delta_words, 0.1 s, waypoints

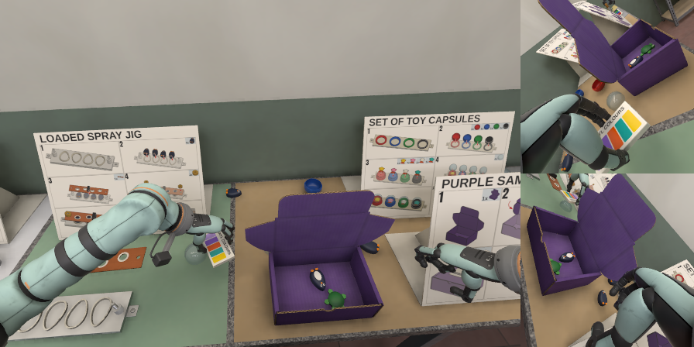R 317 454 205, -2 100 3, -55 -3 84, 28, tips 13 11 91, 13 67 92, 5 37 62. L -112 510 314, 2 100 2, -90 3 -43, 47, tips 13 -12 104, 18 -73 107, 3 -71 106. Base. Camera 1408, -1 67 74, 100 1 0

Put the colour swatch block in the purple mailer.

R right 0 tipaway 0 close 1t500499500i500500500m500500499 L left 16 near 54 tipnear 1 cw 1 close 15t499486498i500501500m501513498 B500500500
